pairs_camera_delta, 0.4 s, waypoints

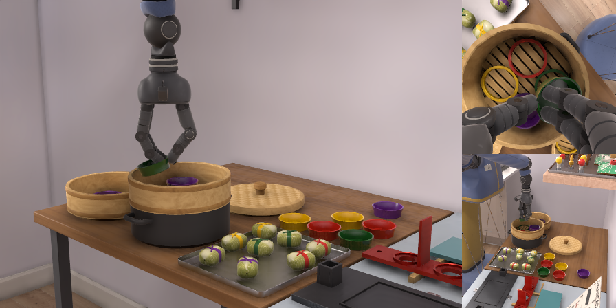R -138 2 1346, 1 98 22, -100 1 0, 3, tips 0 -12 176, 15 13 178, -15 13 178. Base. Camera 471, -1 -98 -22

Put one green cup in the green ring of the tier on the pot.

position x=-3 y=+15 z=+5 grip=-3 thumb thumb_x=+0 thumb_y=+8 thumb_z=-3 index index_x=+0 index_y=-8 index_z=-3 middle middle_x=+0 middle_y=-8 middle_z=-3 | base forward=+0 left=+0 turn_left=+0.0
